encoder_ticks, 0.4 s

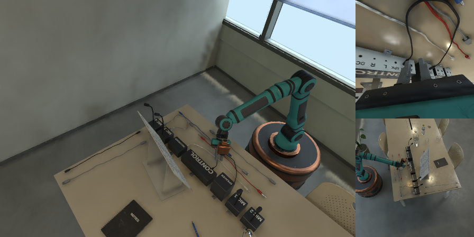R joints 9 19 95 37 55 -82, 884 -16 822, 33 45 -83, -81 58 -1, 22. Base. Camera 1573 468 1929, -42 -57 -71, -84 53 7
2148,2261,3125,2468,2677,1117,22,0,0,2048

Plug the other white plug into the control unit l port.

2054,2273,3099,2442,2802,969,22,0,0,2048
